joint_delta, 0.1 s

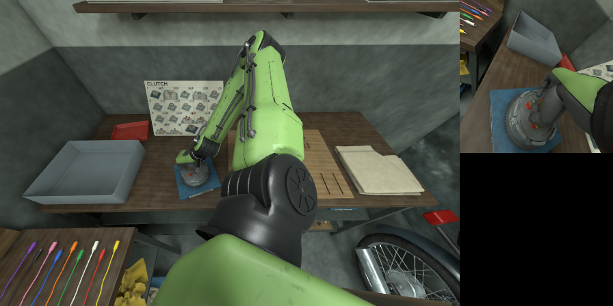R joints -52 110 130 -38 106, 383 -316 97, 0 0 -100, 100 7 0, 9, tips 18 30 107, 18 64 108, 6 43 74, -10 40 66. Torso joints 772. Base. Head -66 52. Camera 80 -69 670, 25 -56 -79, -91 -41 0

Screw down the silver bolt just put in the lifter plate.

R500500500500500493t500505500i500495500m500500500r500500500 B500500500
